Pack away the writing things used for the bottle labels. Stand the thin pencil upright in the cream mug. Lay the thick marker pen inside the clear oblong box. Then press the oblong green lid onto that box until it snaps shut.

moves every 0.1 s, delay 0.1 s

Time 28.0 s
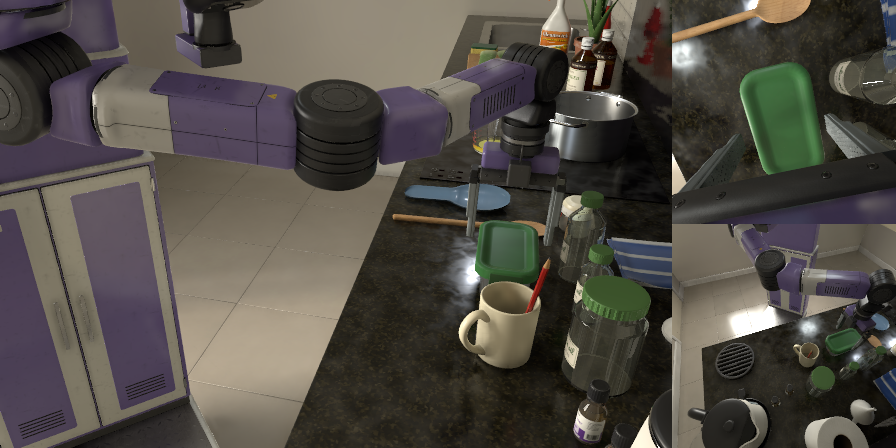C529 R571624469500600500597500475110e501562420

R483462496e500494491
R482471496
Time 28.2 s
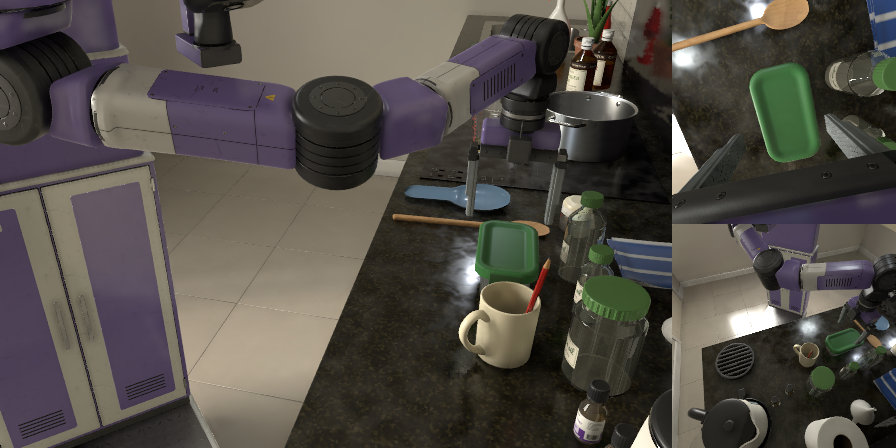C529 R569615468500600500597500475110e501562419

R483481497
R489491498e498494491
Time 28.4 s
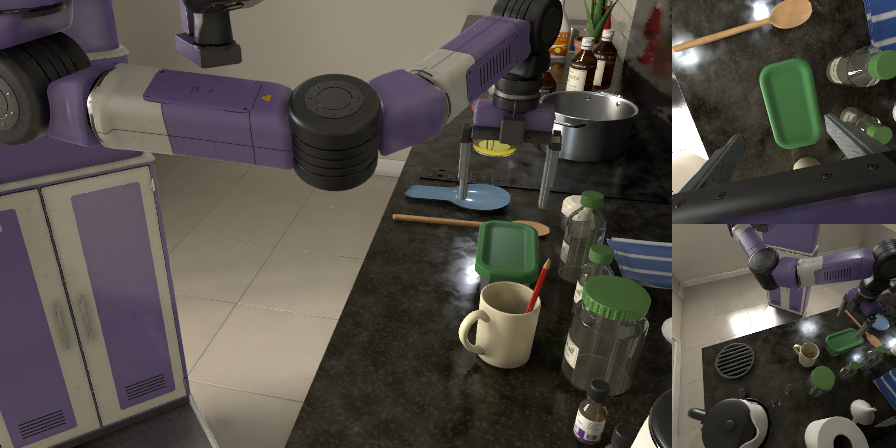C529 R564607467501600500597499475110e500560414

hold
hold
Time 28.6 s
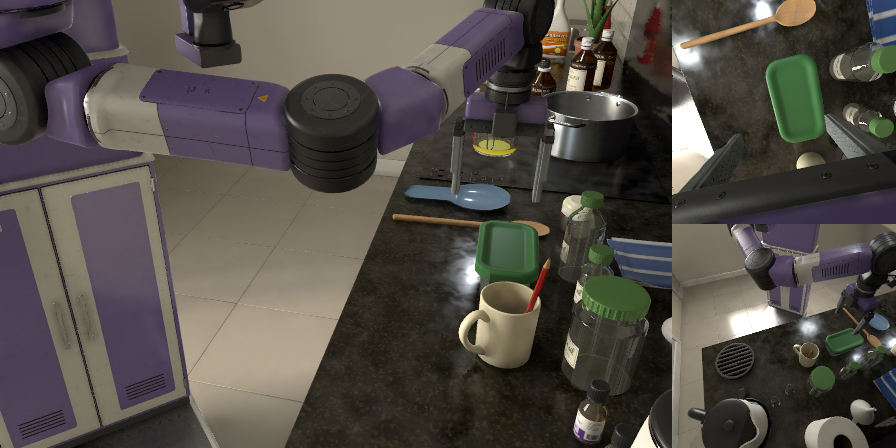C529 R563606467501600500597499475110e500559413

hold
hold
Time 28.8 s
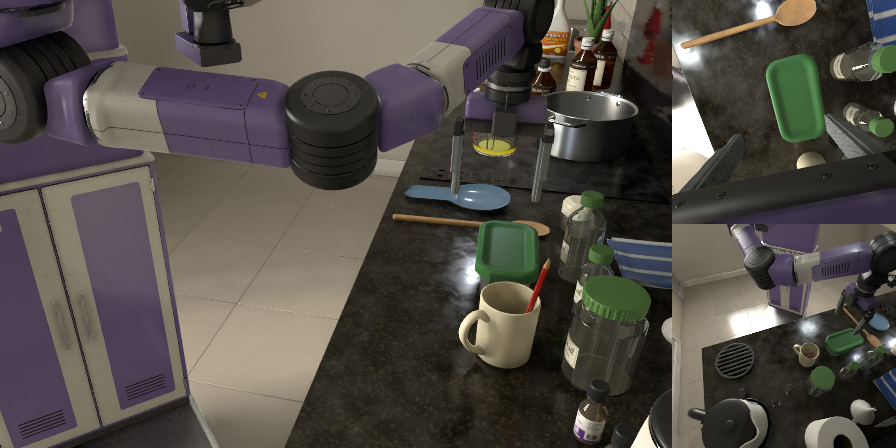C529 R563606467500600500597500475110e500559413

hold
hold
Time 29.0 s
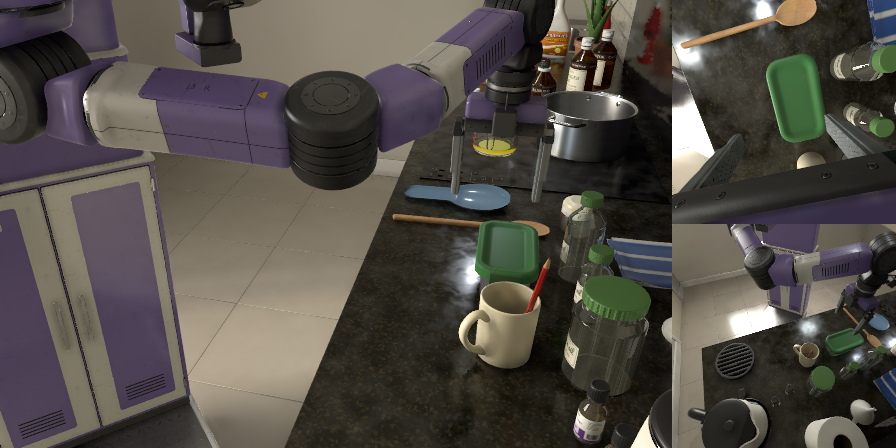C529 R563606467500600500597500475110e500559413

hold
hold
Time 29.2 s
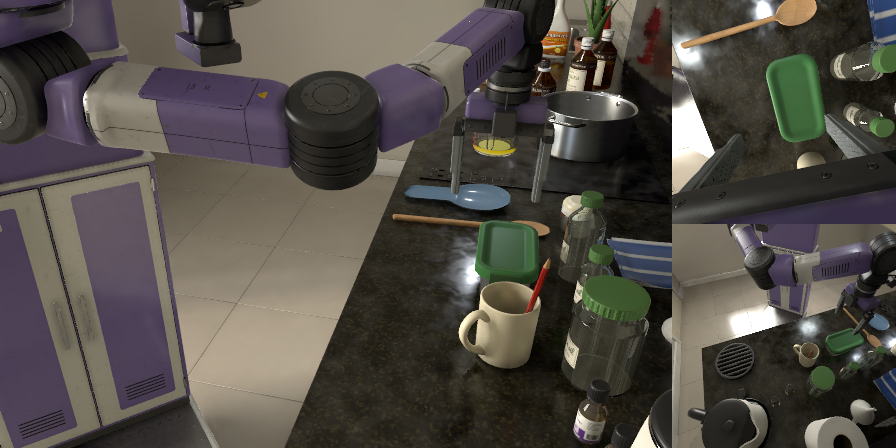C529 R563606467500600500597500475110e500559413

hold
hold
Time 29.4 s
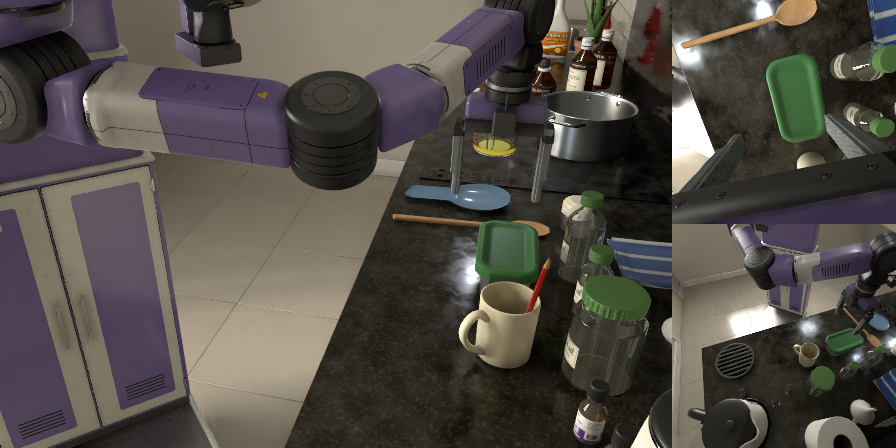C529 R563606467500600500597500475110e500559413

hold
hold
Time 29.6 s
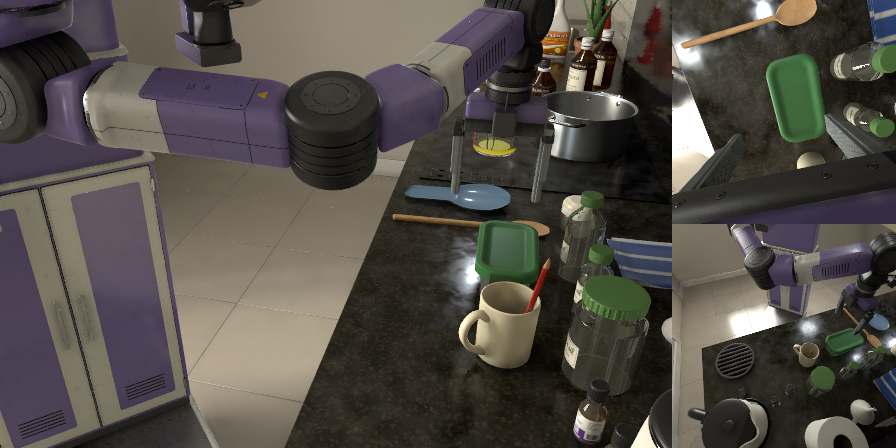C529 R563606467500600500597500475110e500559413

done
